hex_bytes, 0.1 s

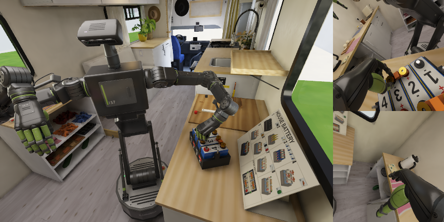R -423 343 378, -1 100 -1, 56 0 -83, 96, tips 15 -12 123, 21 106 124, 4 106 125, -13 107 122, -28 104 102. L 159 592 589, 0 100 -1, 99 1 17, 6, tips 12 -32 125, 23 -61 126, 7 -45 69, -10 -41 62, -21 -40 56. Base. Camera 726, -4 56 83, 100 7 0

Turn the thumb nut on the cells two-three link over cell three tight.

800800800800800800000800800800800800800800800800800800800800800800800800800800800800FFF80080080080280E7FD800800800800800800800800800800800800
